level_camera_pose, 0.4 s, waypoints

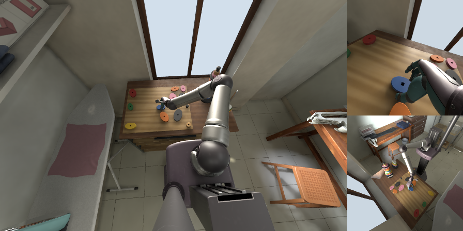R -113 866 551, -42 91 -2, -5 0 100, 45, tips 15 6 125, 15 88 125, 6 44 74, -10 40 66, -21 39 60. Base. Camera 1713, 0 89 46, 100 0 0
R472716388458591498495500600045t500500500i500500500m500500500r500500500l500500500 B500500500

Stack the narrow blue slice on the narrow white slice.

R472721388458591497495500600040t500503500i500495500
